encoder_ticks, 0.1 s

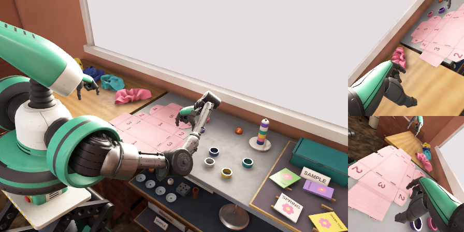R joints 63 24 -28 66 77 -96 -68, 592 -153 864, 0 5 -100, 0 100 5, 55, tips 15 -1 125, 15 93 125, 6 43 74, -10 40 66, -22 39 60. L joints 11 42 27 126 60 -97 -5, 434 360 929, 0 0 -100, -95 31 0, 55, tips 15 1 125, 16 -93 125, 6 -44 75, -10 -40 66, -22 -39 60. Torso joints 200. Base. Camera -201 -716 1590, 65 52 -56, 63 -78 0
2769,2320,1729,2801,2930,959,1279,55,15,-1,125,15,93,125,6,43,74,-10,40,66,-22,39,60,2176,2529,2353,3485,2733,943,1987,55,15,1,125,16,-93,125,6,-44,75,-10,-40,66,-22,-39,60,200,0,0,2048

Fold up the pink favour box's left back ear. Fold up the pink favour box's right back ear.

2766,2318,1727,2791,2927,965,1270,42,15,8,118,15,83,114,6,43,74,-10,40,66,-21,39,59,2255,2549,2263,3439,2805,958,1914,43,15,-8,118,16,-83,114,6,-44,75,-10,-40,66,-22,-39,60,200,0,0,2048
